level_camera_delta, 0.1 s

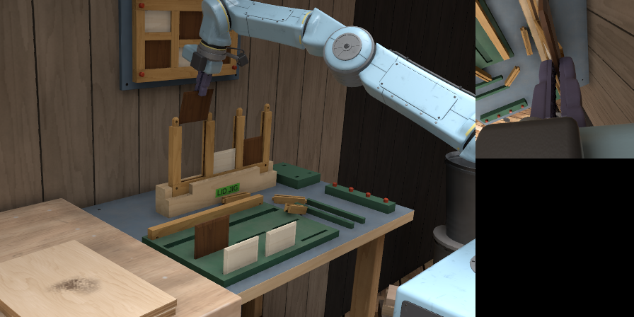R -78 217 1339, -23 95 22, -67 -32 67, 5. Base. Camera 511, 1 28 96, 100 -5 0

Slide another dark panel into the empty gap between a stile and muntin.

R498509501499500500495 B500500500
